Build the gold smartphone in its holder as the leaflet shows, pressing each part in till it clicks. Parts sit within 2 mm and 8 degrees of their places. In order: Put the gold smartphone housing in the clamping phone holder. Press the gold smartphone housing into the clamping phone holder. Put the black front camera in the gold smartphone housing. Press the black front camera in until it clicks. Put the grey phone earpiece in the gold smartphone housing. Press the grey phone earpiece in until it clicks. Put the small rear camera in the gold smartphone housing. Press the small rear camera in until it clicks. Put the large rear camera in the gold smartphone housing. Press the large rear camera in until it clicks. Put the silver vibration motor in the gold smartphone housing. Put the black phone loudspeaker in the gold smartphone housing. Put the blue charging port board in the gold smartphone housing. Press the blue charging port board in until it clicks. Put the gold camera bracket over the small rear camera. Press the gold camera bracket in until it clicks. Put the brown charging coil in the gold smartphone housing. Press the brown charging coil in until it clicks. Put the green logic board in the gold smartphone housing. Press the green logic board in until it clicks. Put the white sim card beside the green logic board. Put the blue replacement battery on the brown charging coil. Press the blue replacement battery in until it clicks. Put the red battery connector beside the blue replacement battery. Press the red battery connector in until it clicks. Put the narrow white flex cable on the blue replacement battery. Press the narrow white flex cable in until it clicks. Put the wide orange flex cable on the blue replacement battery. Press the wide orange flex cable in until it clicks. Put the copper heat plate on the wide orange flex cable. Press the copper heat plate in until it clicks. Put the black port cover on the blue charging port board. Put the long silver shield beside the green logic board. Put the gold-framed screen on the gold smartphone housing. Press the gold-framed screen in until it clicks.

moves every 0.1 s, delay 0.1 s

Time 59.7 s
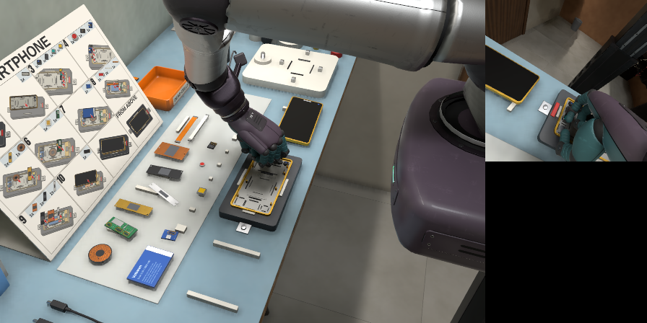C541 R512664439498599513593506465004t517533606i519560607m507544574r490540565l478540559e493549378

R501490500
R501487500
hold
R501496500
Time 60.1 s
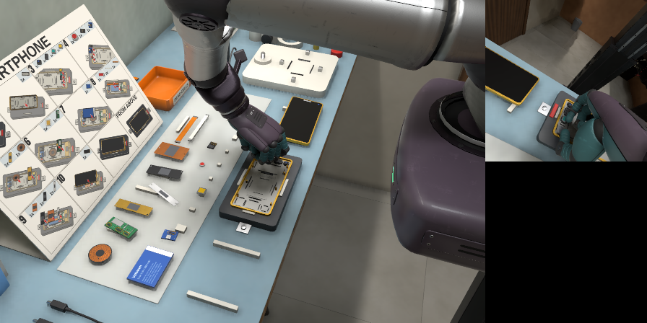C541 R512661439498599513593507465004t517533606i518561608m507544574r490540566l479539559e493546377

hold
hold
R495496497500507500500t500498500i500502499e501498504
R489493494500516499500e501498508
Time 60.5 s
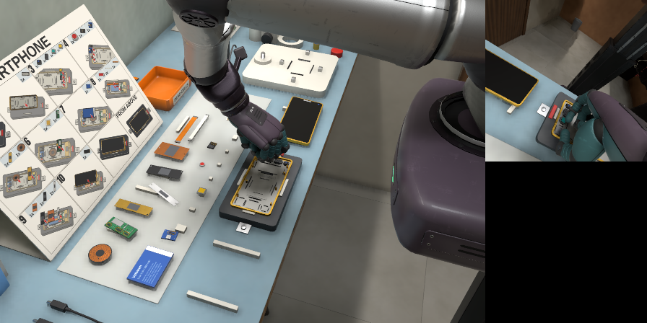C541 R512660439498599513593506463005t517532606i518561608m507544574r490540566l479539559e493546377

R481494489500527499500i500501500
R476497486499535499500
R473500484498539499500
R472500483498540499500
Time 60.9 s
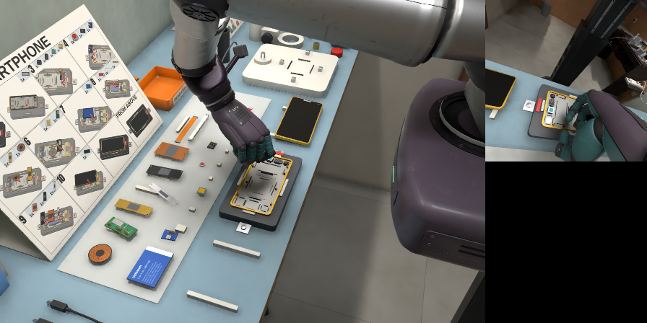C541 R502659433506599512566504425007t517531606i518562608m507544574r490540566l479539559e494547382

R472500483498541499500
R472499483498541500500
R472499484498541500500
R471499484498541500500
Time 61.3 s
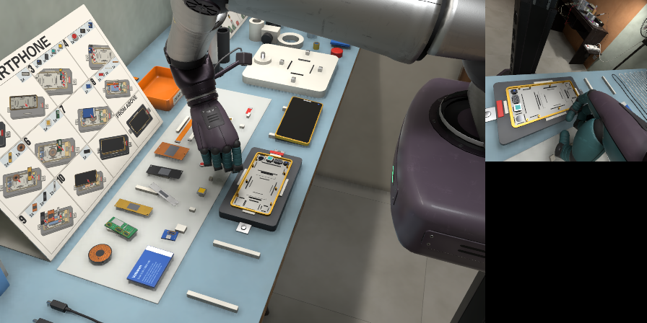C541 R493659427511599506527503404007t517531606i518562608m507544574r490540566l479539559e495547389

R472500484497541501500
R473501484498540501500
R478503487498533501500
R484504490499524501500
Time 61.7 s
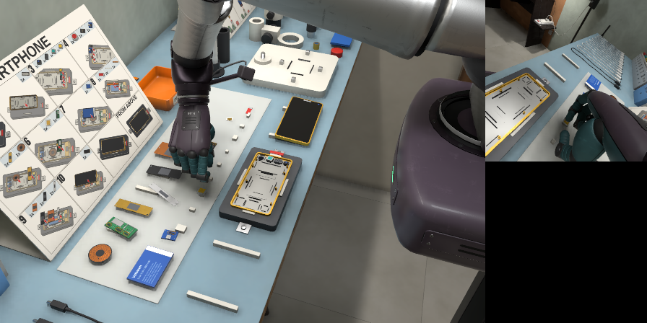C541 R482659421512599497475500403007t517531606i518562608m507544574r490540566l479539559e496545392

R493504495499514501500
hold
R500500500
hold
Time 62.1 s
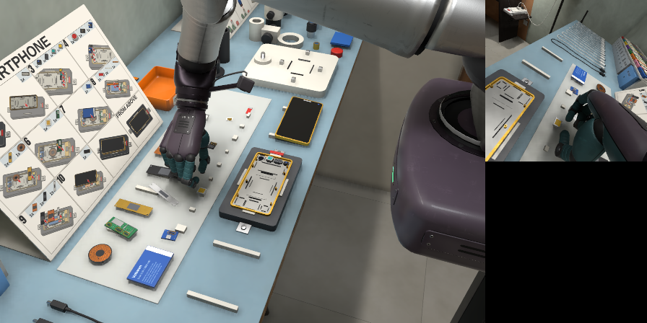C541 R481660420511599495467499406007t517531606i518562608m507544574r490540566l479539559e496545393

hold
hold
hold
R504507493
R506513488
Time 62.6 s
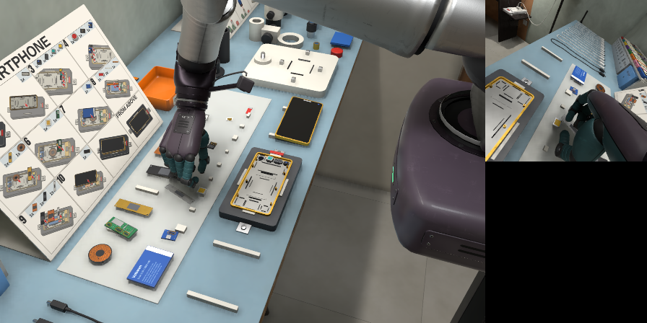C541 R481661419511599495467499406007t517531606i518562608m507544574r490540566l479539559e496545393

R506517489
R504514495
R501508499
hold
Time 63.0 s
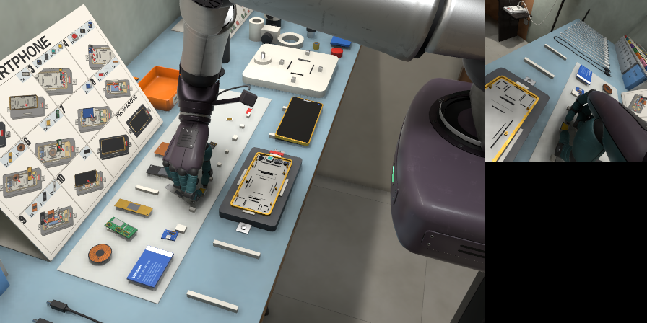C541 R482666416511599495467499406007t517531606i518562608m507544574r490540566l479539559e495548392

R501501500
hold
hold
Rt500505500i500495500
hold
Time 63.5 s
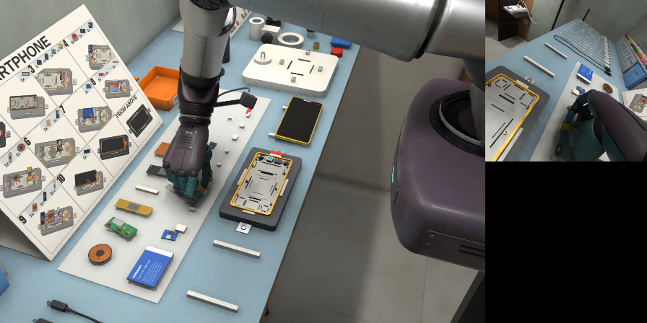C541 R482666416511599495467499406007t517531606i518562608m507544574r490540566l479539559e495548392

Ri501495500
Rt500499500i500499499
Rt501501498i501496497m500500499r500500499l500500499
Rt501502498m500500497r500500497l500500497
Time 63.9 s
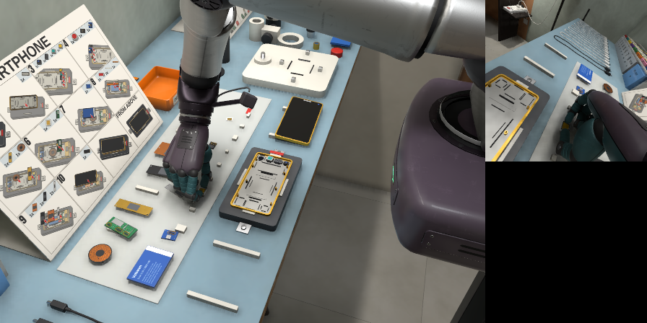C541 R482666416511599495467499406003t517533607i518559608m507544574r490540566l479539559e495548392

R501499501t501504498
R501497501m500500497r500500497l501501497
R501495500t500504498m500500497r500500497
R501493500m500500497l501501498
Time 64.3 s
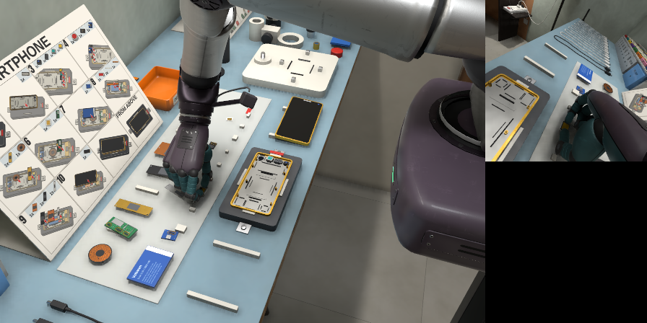C541 R482666417511599495467499406003t518533606i518559608m507544570r490540562l479540556e495548392

R501492500i501496499m500500497r500500497l500500498
R501493500
Rm500500497r500501498l500501498
hold
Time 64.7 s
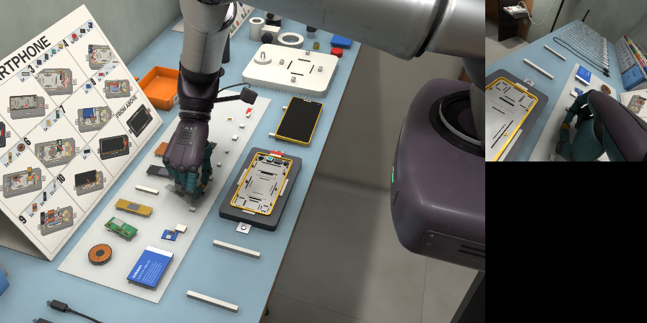C541 R482664417511599495467499406003t518533606i519559608m507544567r490540559l479540553e495546392

hold
R506491504i500496498m500501499r499501499
R513484510
R525484520
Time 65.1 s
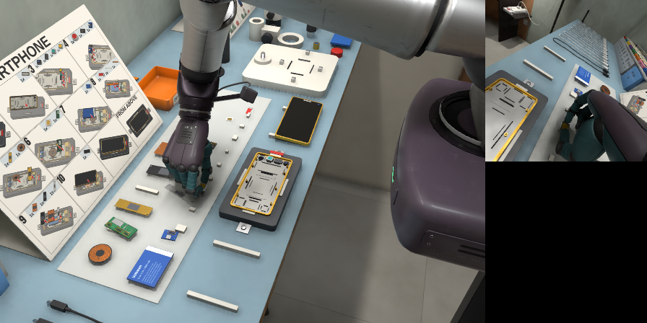C541 R483662417511599495467499406003t518533606i519559608m507544564r490541558l479541552e496544392

R535490528
R542496533500501500500
R544499534
R545501534500501500500
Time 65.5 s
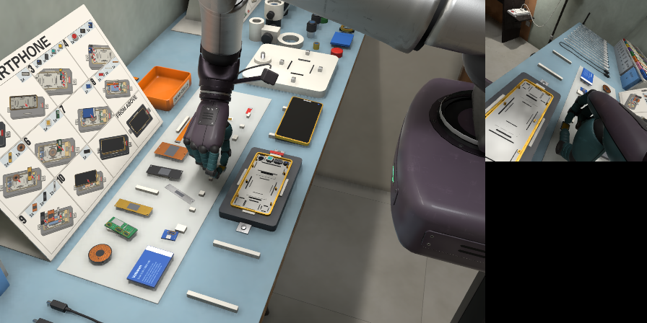C541 R497659429511599495466499406003t518533606i518559608m507545564r490542558l479541552e499543400

R542503532500501500500
R534506526
R524510518
R513512510
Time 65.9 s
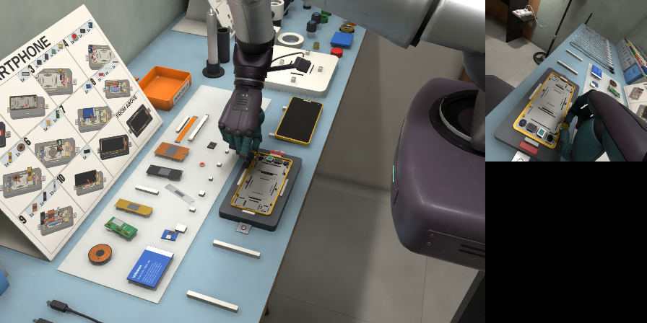C541 R510661439511599495465499406003t518533606i518559608m507545564r490542558l479541552e502547410

R506511504
hold
hold
hold
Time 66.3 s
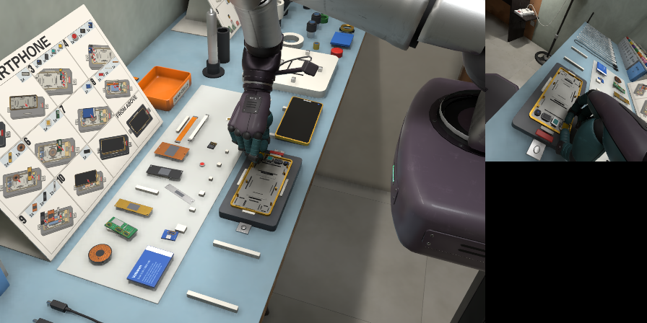C541 R511664440511599495466499406003t518533606i518559608m507545564r490542558l479541552e502549411

hold
hold
hold
R500500499
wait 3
Rt500502499i501498499
Rt500500499i500499500
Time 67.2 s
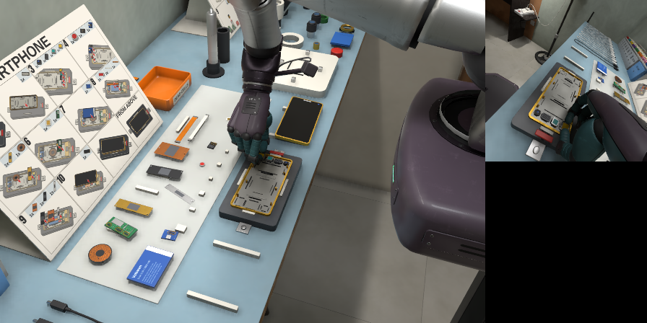C541 R511664440511599495466499406003t518533606i518559608m507545564r490542558l479541552e502549411

Rt500498500i500502500
Rt500497501i499503500
Rt500498501i499504500m500500501r500500501l500500501
Rt499500500i500502500m500499505r500500503l500499502
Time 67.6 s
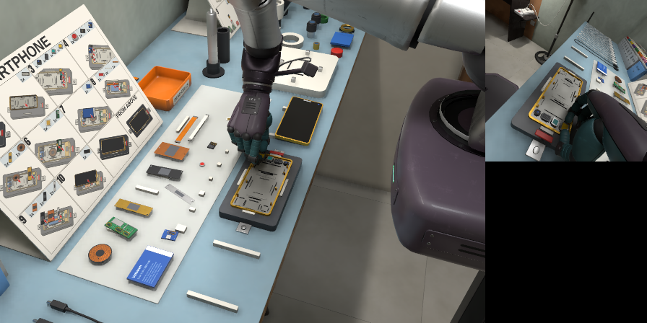C541 R511664440511599495466499406007t518531607i518562608m507545564r490541558l478542552e502549411

R501497500t500501500m500500506r500500504l501497503
R501494500m499500506l501498503
R502493504502500499500m499500505r500500502l500500502
R505496511505500498500r500500502l500500502
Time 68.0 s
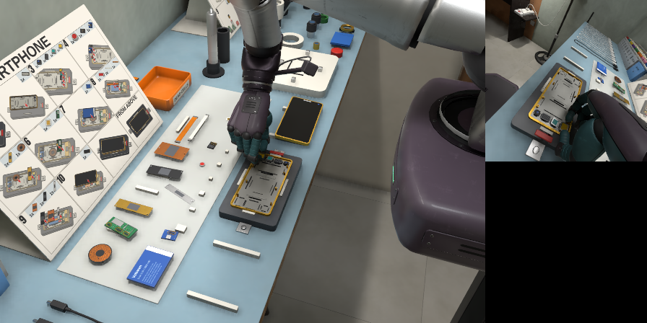C541 R511662440511599496465500406007t518532607i518563608m506544572r490541562l479539556e502548411

R506500513507500497500r500500502
R504504509m500500501r500500502l500500502
R502506503r500500502
R501505501l500500502
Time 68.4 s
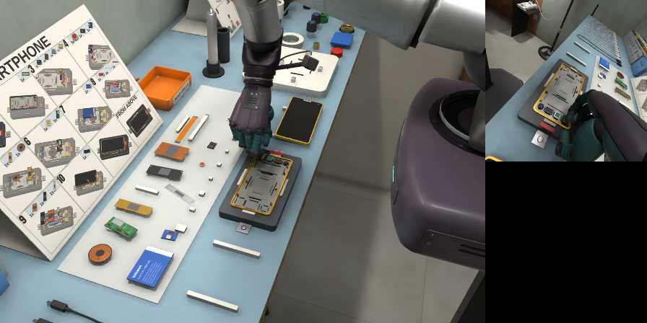C541 R513663444514599502466506406006t518532607i518563608m506544574r490541564l478539558e501549410

Rr500499501
Rr500499501l501500501
R501498500i499499500
R501490500
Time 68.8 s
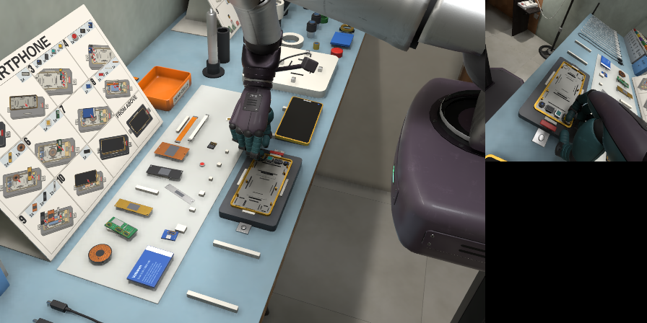C541 R513664444514599502466506406006t518532607i518563608m506544574r490540566l479539559e502549410

R501487500
hold
hold
hold
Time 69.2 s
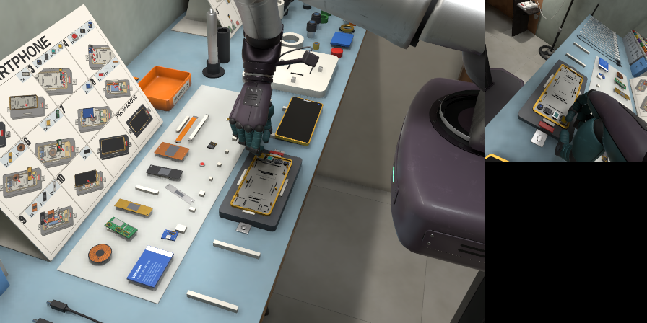C541 R513660444514599502466506406006t518532607i518562608m506544574r490540566l479539559e502546409

hold
R490496499499500501500t500502499i501498499
R477493498t500504498i501496498m500500497r500500497l500500498
R460493496498499501500t500501499i500498499m501500500r501500500l500499500
R448496495497499501500i500501501m500500501r500500501l500500501
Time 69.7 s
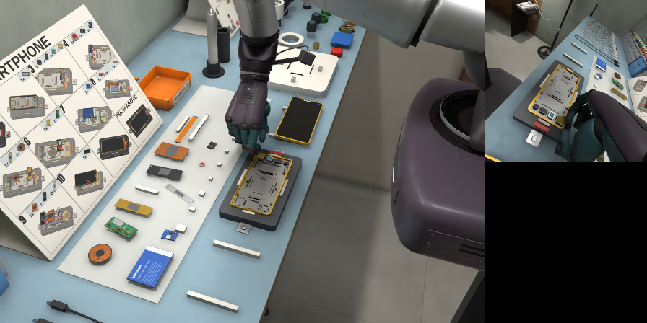C541 R507659444513599501466505406002t518534606i519560607m506544572r490540564l479539558e501546408

R440500495496499501500t500498501
R441502495496500502500i500501501
R452506496
R467509496498500501500
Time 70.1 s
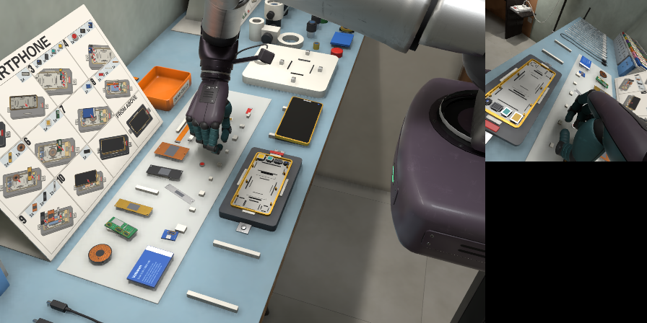C541 R486659442512599496467501406005t518533606i518561608m506544574r490540566l479539560e500551407

R483508498499500501500
hold
R500501500
hold
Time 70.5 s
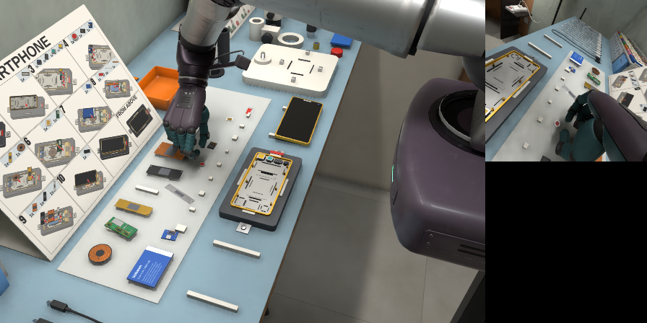C541 R480662441511599495467499406005t518533606i518561608m506544574r490540566l479539560e500554408

hold
R503507494
R505515489
R505518489
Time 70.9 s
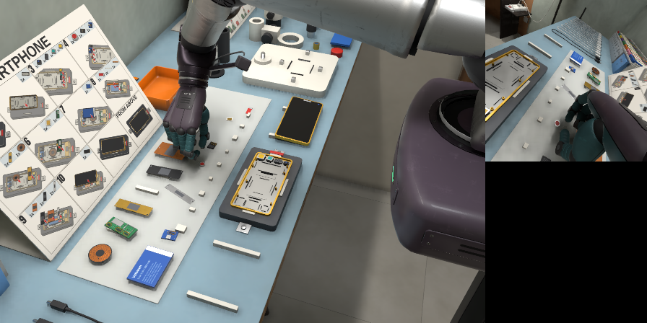C541 R480663440511599495466499406005t518533606i518561608m506544574r490540566l479539560e499555407

R503515494
hold
R501503500
R501500500
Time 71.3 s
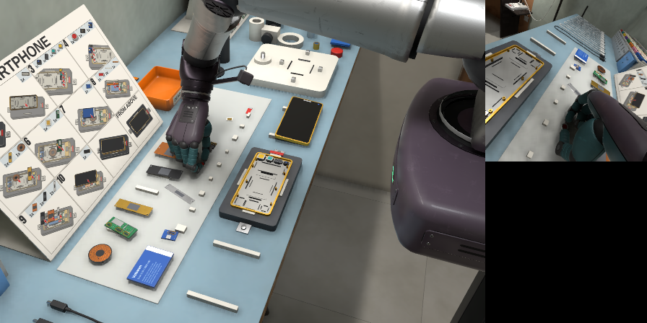C541 R481668438511599495467499406005t518533606i518561608m506544574r490540566l479539560e499557407

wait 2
Rt499505500i500495500
hold
Rt500504500i501495500
Rt500498500i500499500
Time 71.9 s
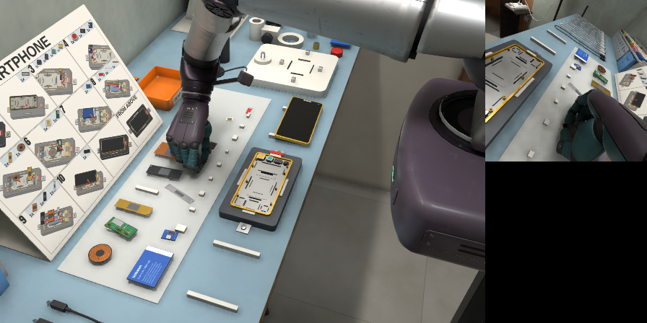C541 R481668438511599495466499406000t517536607i518558609m506544574r490540566l479539560e499557407

Rt501500498i501497498m500500499r500500499l500500499
Rt501502497i501496497m500500497r500500497l501500497
R501498500t501503498i501496498
R501496500m500500497r500500497l501500497
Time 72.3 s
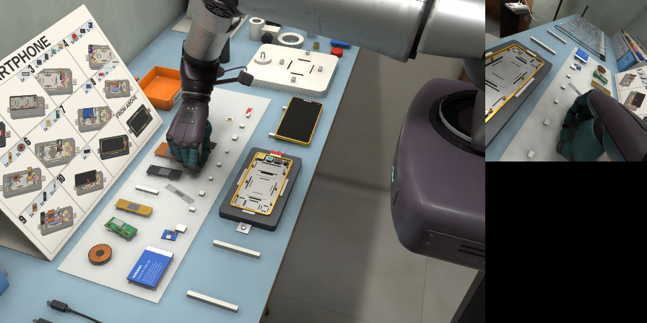C541 R481668438511599495466499406001t518535606i519557608m506544571r490540564l479539558e499557407

R501493500m500500497r500500497
R501490500t500504499i500496498m500500497l500500498
R501490499m500500497r500500497l500500498
hold
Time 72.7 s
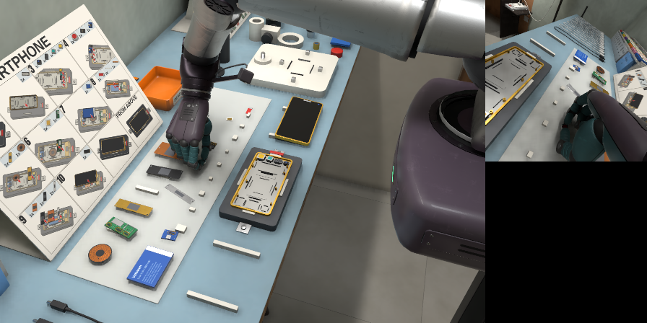C541 R481665438511599495466499406001t518534606i519556608m506544568r490540560l479539555e499555406

Rm500500497r500501498l500501498
hold
hold
R505490496500499500500m500501499r500501499l500501499
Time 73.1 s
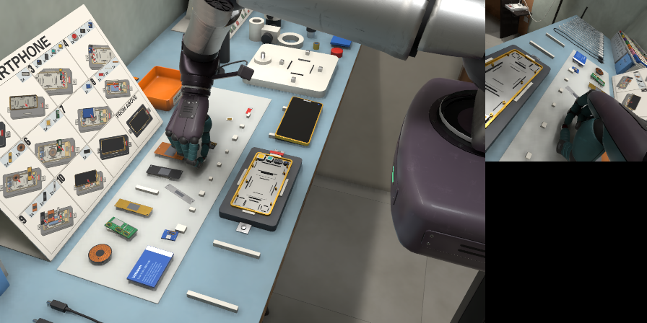C541 R481665438511599495467499406001t518534607i519556608m506544565r490541559l479540553e499555406

R510482489500497500500
R520480478500495500500
R529486469500493500500
R535493462500492500500
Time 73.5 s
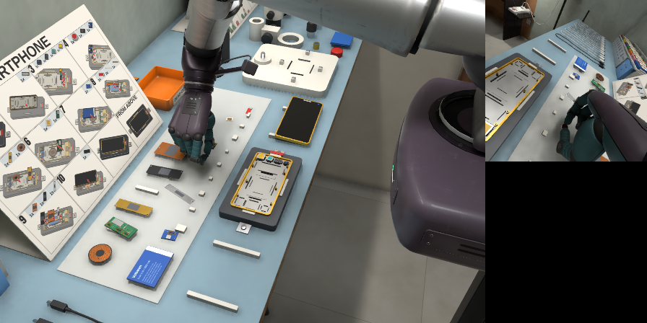C541 R487659431511599496472499404001t518534607i519556608m506545564r490542558l478541552e498547400

R537497460500491500500
R537499459500491500500
R537499459500491499500
R537501459500491499500
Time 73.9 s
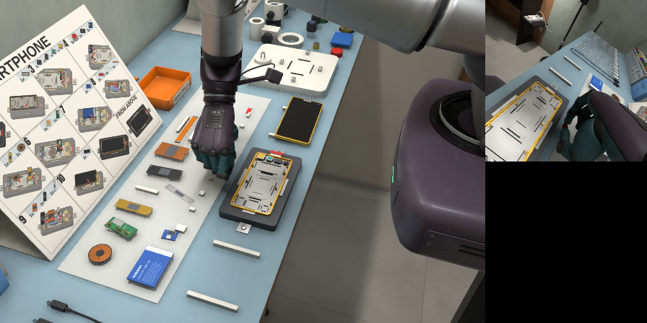C541 R499659419511599498481500402001t518534607i519556608m506545564r490542558l478541552e496540390

R536504461500492499500
R529508469499493500500
R520511479499495500500
R511512489
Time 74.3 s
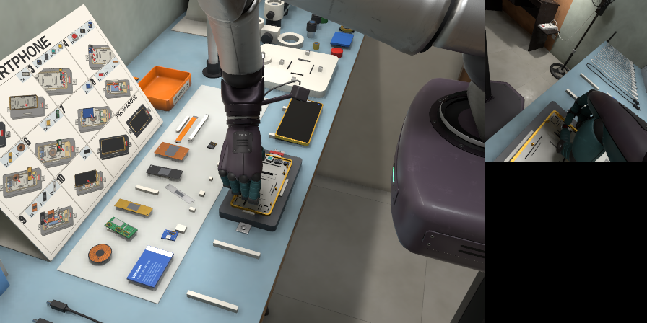C541 R511661405512599498492499400001t518534607i519556608m506545564r490542558l478541552e496539384

R505511496
hold
R501503500
R501500500
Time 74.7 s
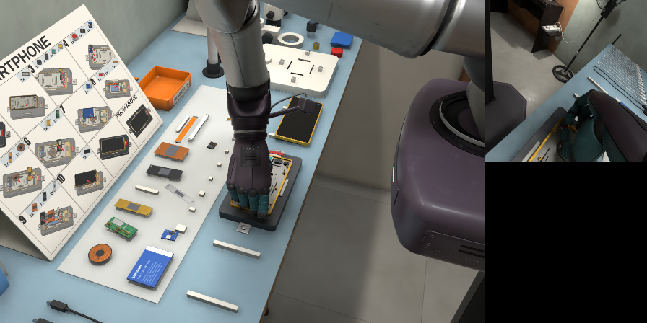C541 R512664404512599498492499400001t518534607i519556608m506545564r490542558l478541552e495541385

hold
hold
Rt500502499i500498500
Rt500500499i500499500
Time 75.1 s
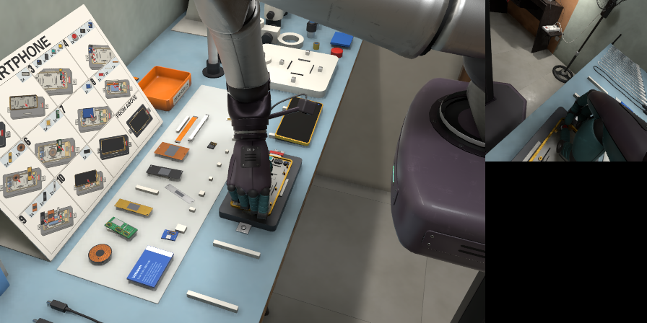C541 R512664404512599498492499400001t518534607i518556608m506545564r490542558l478541552e495541385

Rt500498500i500502500
Rt500497500i500503499
Ri500504500
Rt500501500m500499505r500499504l500500502
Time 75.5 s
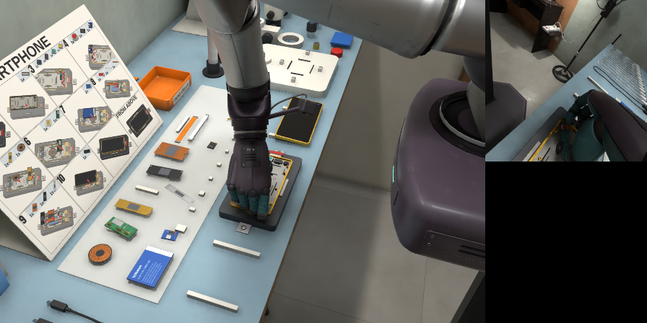C541 R512664404512599498492499400005t517532606i518559608m506545564r490542558l478541552e495541385

R501497500t500501500m500499507l500500503
R501494500t500501500m500499507l501498505
R501493505502500500500m500500505r500500502
R501495513506500499500m500500502r500500502l500500502
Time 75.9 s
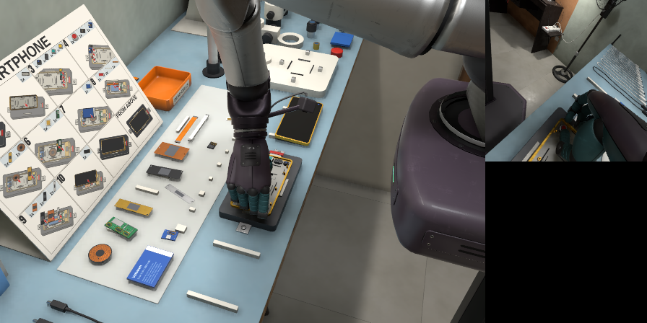C541 R512662405512599500492501400004t517533606i519561608m506543573r490541563l479539557e495540384

R501500515507500499500m500500502r500500502l500500502
R501504510r500500502
R501506504r500500502
R501505501r500500502
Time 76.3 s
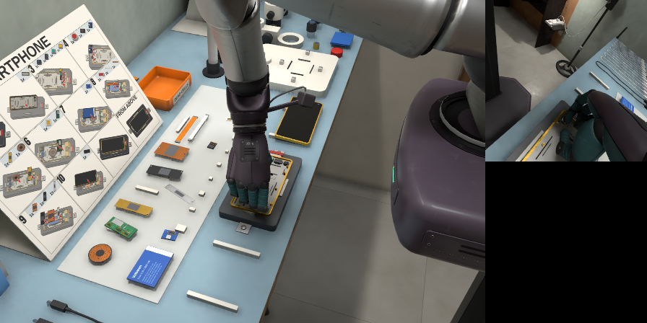C541 R512664408513599505492506400004t517533606i519561608m506543574r490540565l479539559e495540383

hold
Ri499500500
R501497501
R501490501i499501501
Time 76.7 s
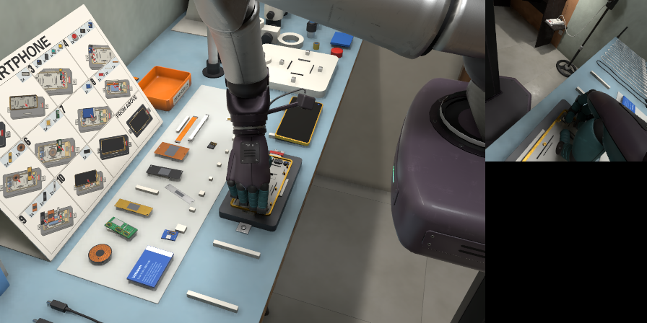C541 R512664408513599505492506400004t517533606i518560608m506543574r490540566l479539559e495540384

R501487500
hold
R501496500
hold
